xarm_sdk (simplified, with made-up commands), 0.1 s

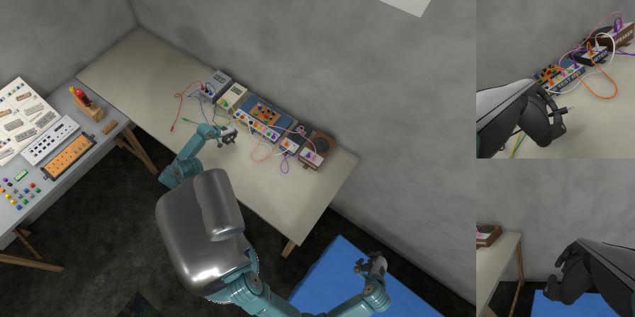R 521 -349 261, -1 50 -86, 100 2 0, 9, tips 17 30 107, 18 64 108, 6 43 74. L 333 466 81, 15 -18 -97, -93 -36 -7, 1, tips 18 -35 106, 19 -56 107, 7 -44 64. Base. Camera 36 -300 1527, 17 41 -90, 89 -45 -3
right.set_servo_cartesian([521.1, -348.7, 261.2, 179.9, -30.2, 91.3])
right.set_gripper_position(81)
right.move_thumb(17.4, 29.6, 106.6)
right.move_index(17.8, 64.4, 107.6)
right.move_middle(5.9, 43.1, 74.3)
left.set_servo_cartesian([332.6, 465.7, 80.6, -175.8, -13.0, -69.6])
left.set_gripper_position(5)
left.move_thumb(17.9, -34.5, 106.2)
left.move_index(18.9, -56.2, 107.0)
left.move_middle(6.6, -43.9, 64.4)
base.move(0.0, 0.0, 0.0)

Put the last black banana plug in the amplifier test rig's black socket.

right.set_servo_cartesian([520.9, -349.0, 261.2, 179.9, -30.3, 91.3])
right.move_thumb(17.3, 29.8, 106.6)
right.move_index(17.7, 64.0, 107.5)
right.move_middle(5.8, 43.2, 74.4)
left.set_servo_cartesian([363.2, 483.0, 96.2, -173.3, 0.2, -70.8])
left.set_gripper_position(0)
left.move_thumb(18.1, -41.1, 103.1)
left.move_index(19.7, -51.0, 104.4)
left.move_middle(6.5, -44.1, 63.5)
